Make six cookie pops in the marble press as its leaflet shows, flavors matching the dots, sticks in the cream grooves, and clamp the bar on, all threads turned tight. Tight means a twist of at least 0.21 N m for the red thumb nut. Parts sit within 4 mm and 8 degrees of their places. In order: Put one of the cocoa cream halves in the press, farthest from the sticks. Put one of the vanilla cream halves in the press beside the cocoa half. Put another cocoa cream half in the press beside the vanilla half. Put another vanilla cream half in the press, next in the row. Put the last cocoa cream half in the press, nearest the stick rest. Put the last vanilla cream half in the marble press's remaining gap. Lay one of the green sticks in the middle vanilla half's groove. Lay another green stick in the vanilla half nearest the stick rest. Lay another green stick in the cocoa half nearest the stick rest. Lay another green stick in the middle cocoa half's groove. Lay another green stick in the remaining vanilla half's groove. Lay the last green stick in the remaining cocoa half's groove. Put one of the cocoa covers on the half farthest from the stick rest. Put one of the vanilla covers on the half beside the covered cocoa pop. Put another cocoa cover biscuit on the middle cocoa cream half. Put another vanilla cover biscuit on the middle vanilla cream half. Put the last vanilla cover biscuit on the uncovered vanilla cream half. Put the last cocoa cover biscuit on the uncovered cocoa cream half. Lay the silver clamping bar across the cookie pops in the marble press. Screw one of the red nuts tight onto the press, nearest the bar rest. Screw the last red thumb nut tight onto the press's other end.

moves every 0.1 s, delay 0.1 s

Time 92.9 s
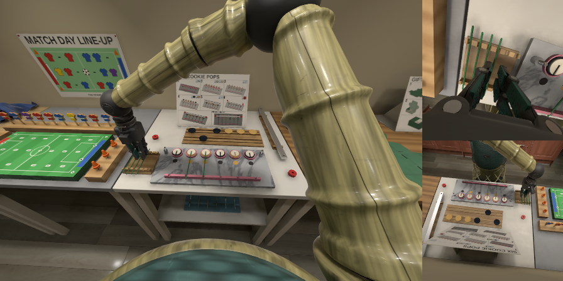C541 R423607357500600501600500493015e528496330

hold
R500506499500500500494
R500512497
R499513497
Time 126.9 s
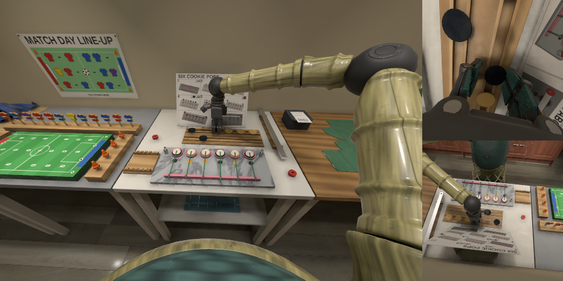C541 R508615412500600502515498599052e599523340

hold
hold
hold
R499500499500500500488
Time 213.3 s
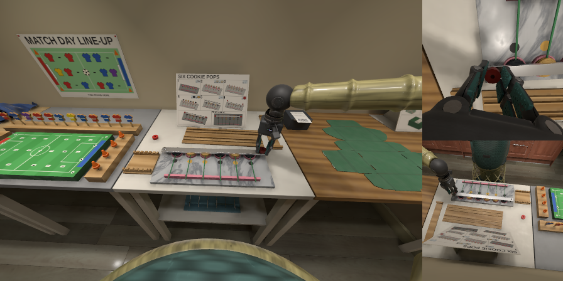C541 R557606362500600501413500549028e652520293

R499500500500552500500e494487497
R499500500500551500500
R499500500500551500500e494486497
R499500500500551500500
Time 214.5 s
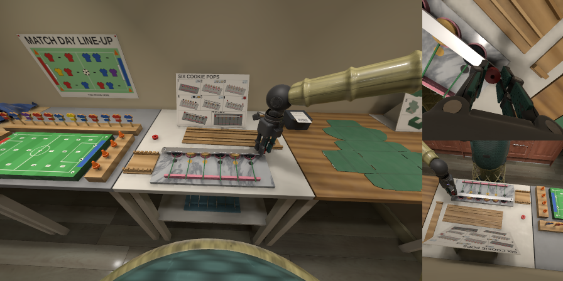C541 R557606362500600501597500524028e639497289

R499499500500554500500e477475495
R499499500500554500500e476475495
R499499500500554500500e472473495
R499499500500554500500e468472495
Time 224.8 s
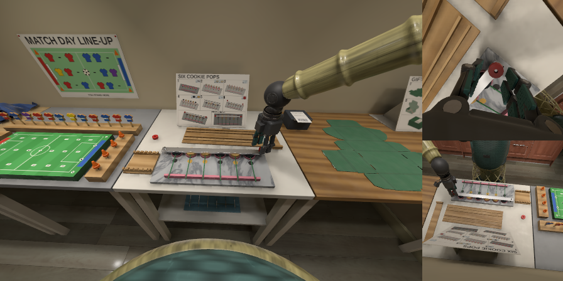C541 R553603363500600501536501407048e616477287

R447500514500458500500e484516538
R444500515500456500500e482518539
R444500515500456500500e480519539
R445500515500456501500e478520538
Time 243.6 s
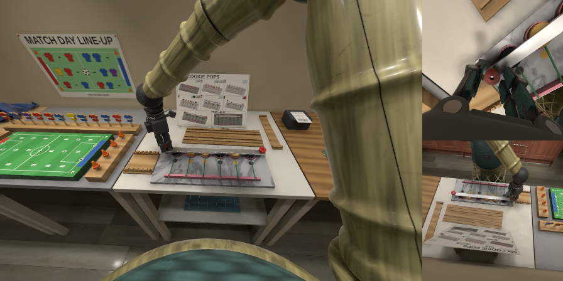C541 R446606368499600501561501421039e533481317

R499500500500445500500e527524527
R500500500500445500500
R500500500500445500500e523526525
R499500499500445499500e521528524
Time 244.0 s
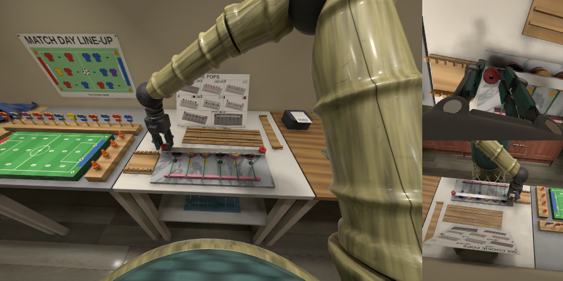C541 R446605368499600501600501504039e548494331

R499501499500446499500
R499501500500446500500e517527519
R500500499500445500500
R500500500500445500500e514526517
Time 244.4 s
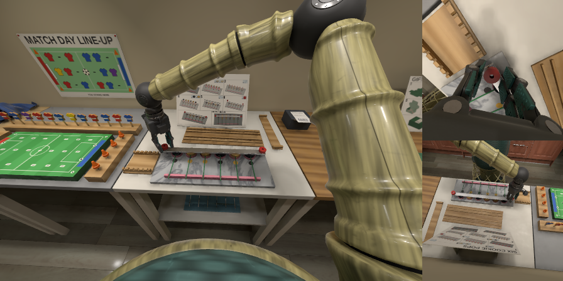C541 R446605368499600501563500577039e556505340

R499500500500446500500
R500501500500448499500e510525514
R500500499500448499500
R499500499500448500500e508523511
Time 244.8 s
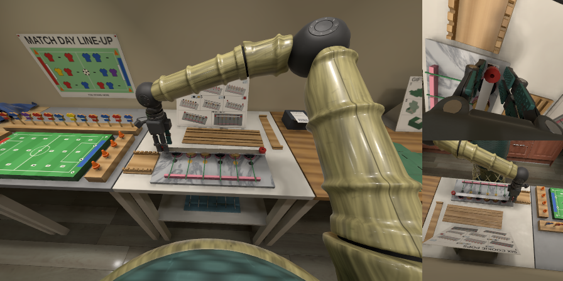C541 R446606368500600501486499599039e560516346

R499500500500448500500
R500501500500448500500e506522510
R500500500500448500500e506523510
R500500499500448500500
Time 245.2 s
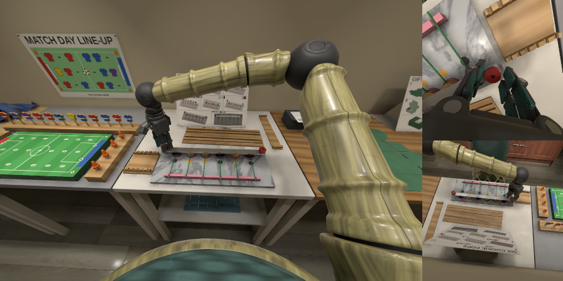C541 R446606368499600501426499567039e563523349

R500500499500448500500e503519507
R499500500500448499500
R499500500500448499500e502518506
R500500500500448500500
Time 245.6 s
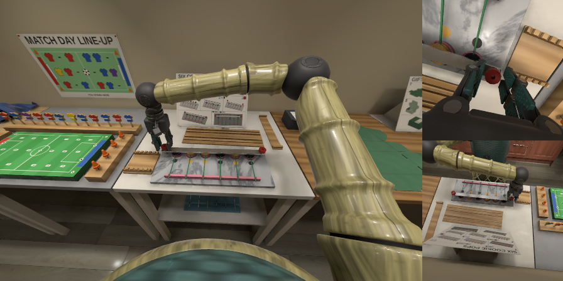C541 R446606368499600501400500493039e564531352

R500500500500452500500e504516505
R500500500500460500500
R499501499500473500500e501509503
R500500500500488500500
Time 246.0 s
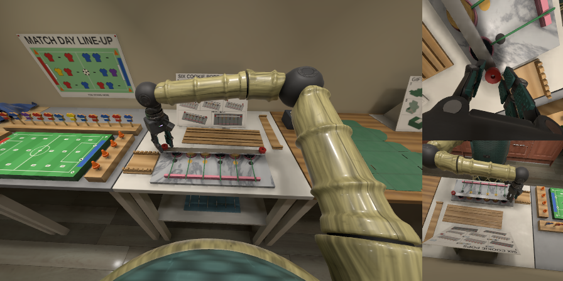C541 R446606368499600501429500429039e566538354

hold
hold
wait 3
R499499499
hold
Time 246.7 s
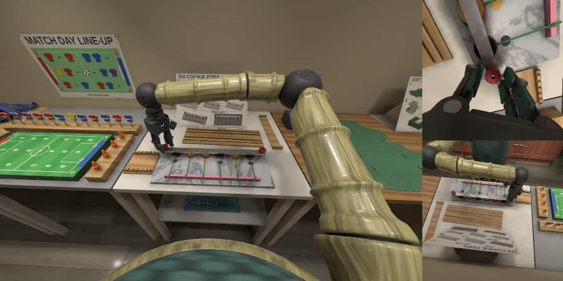C541 R446606368499600501437500422039e566539355

hold
hold
R500500500500510500487
R500500500500522500500e499494498
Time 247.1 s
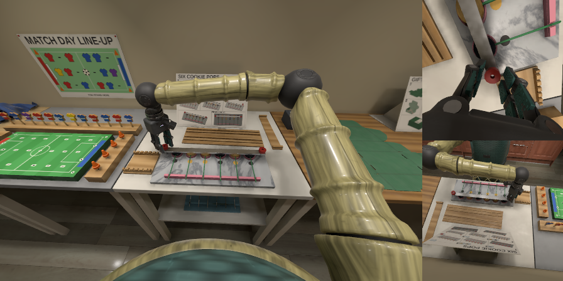C541 R446606368499600501436500423039e566539354

R500500499500535500500e499491497
R500500499500546500500e498487496
R500500499500551500500
R500500499500552500496e497483494
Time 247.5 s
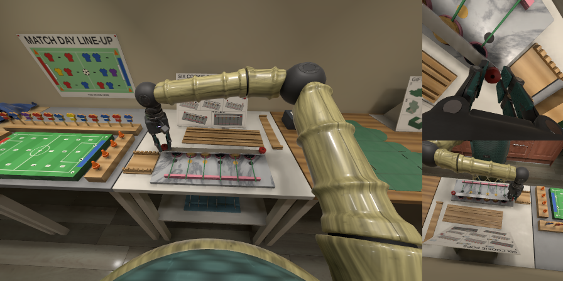C541 R446606368499600501402499482029e565533352

R500500499500551500500
R500500499500551500500e496483494
R500500499500552500500
R500500499500551500500e495481492
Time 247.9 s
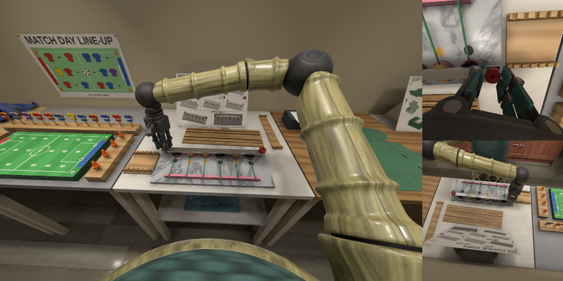C541 R446606368499600501413499549029e563527350

R500500499500551500500
R500500499500552500500e493480491
R500501499500552500500
R500501499500553500500e491478489
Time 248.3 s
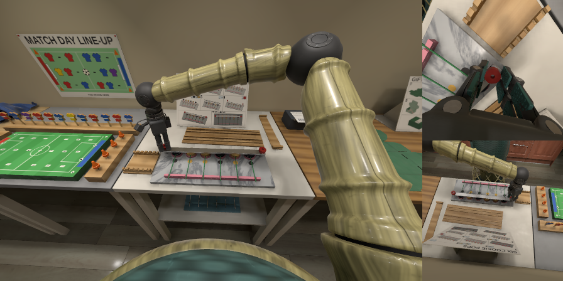C541 R446606368499600501474499596029e561518347

R500501499500554499500
R500501500500554500500e488476486
R500501499500554500500
R500501500500554500500e485476484
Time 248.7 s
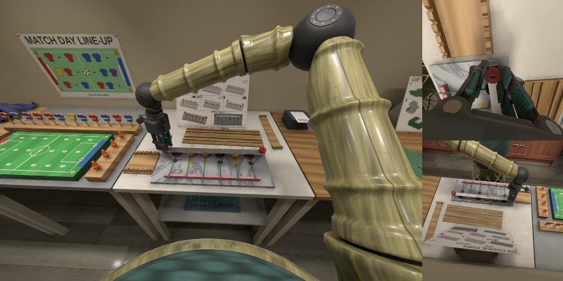C541 R446606368499600501553500585029e557508341

R500501500500554499500
R500501500500554500500e482475482
R500500500500554500500
R500500500500554500500e478475478
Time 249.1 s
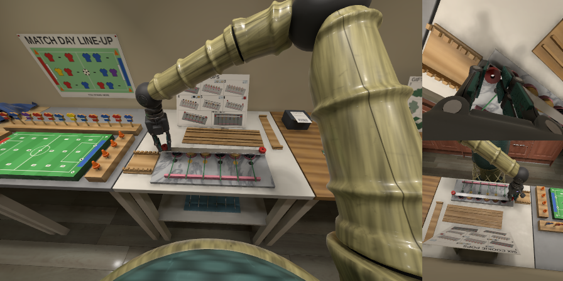C541 R445606368499600501598501518029e550497334

R500500500500554500500
R500500500500553500500e474476475
R500500500500554499500e472478474
R501500500500554499500
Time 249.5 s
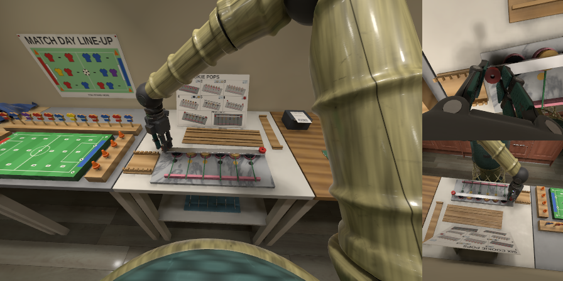C541 R445606368499600500573501432029e537484321

R501500500500548499500e471482473
R501500500501539499500e476487479
R501500500501526499500
R501500500500511499500
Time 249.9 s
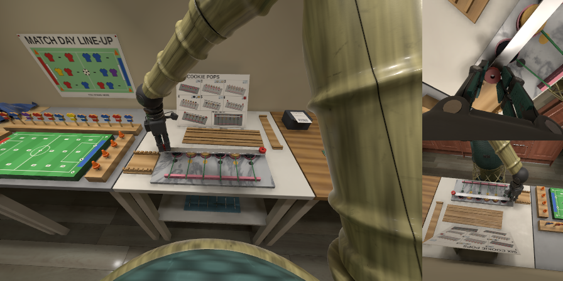C541 R445606368499600501522501403029e527478312

hold
hold
R502500501500493499510
R502500501500484499500
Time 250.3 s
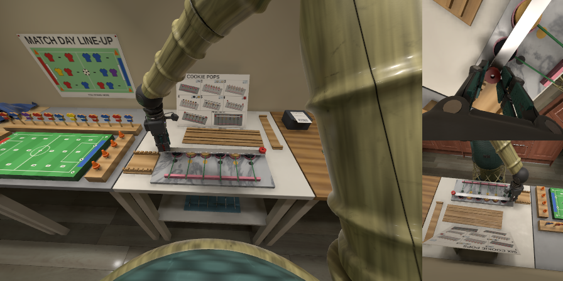C541 R445606368499600500521501402029e526478311

R501500500500467500500e520510518
R500500500500452500500
R500500500500446500500e530521528
R499500500500445500500
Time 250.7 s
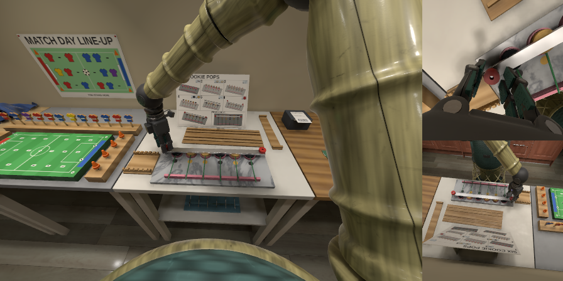C541 R446606368500600501570501429039e534482318

R500500500500445500500e527525527
R500500499500445500500e526526526
R500501499500446500500e523527524
R500500500500446500500
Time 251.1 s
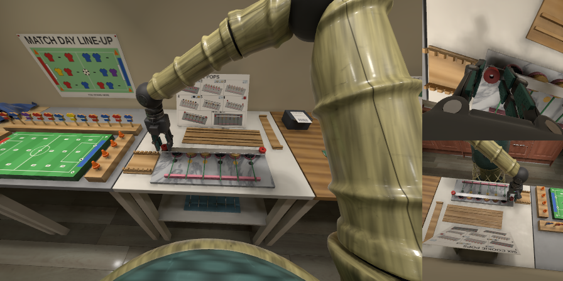C541 R446606368499600501599501516039e549495332

R499500500500445500500e518527521
R499500500500445499500
R500501500500445499500e514527518
R499500499500445500500
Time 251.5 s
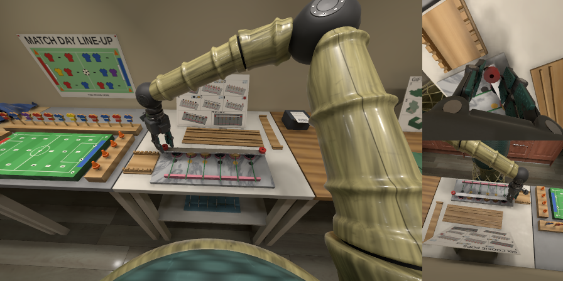C541 R446606368500600501562500578039e554504339

R500500499500446500500e512526514
R500500499500448500500
R499501500500448500500e508524512
R499500500500448500500
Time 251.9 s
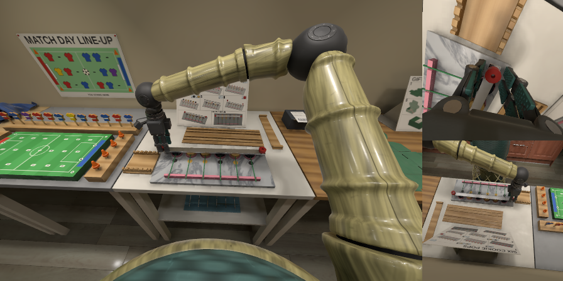C541 R446606368499600501485499599039e560514345

R500501500500448500500e506522510
R500500499500448500500e506523510
R500500500500448499500
R499500500500448499500e503519508
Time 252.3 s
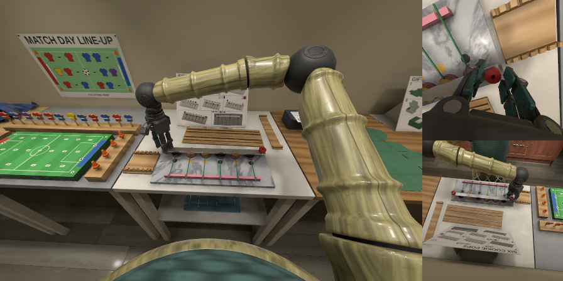C541 R446606368499600501418499558039e563525349

R499500499500448500500
R500501500500448500500e504520507
R500500500500448500500
R500500500500449500500e502516505
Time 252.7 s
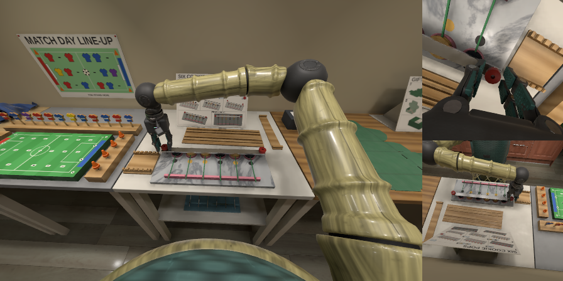C541 R446606368499600501402500481039e565533353

R500499500500453500500
R500500499500461500500e501513504
R500500500500472500500
R500501500500486500500
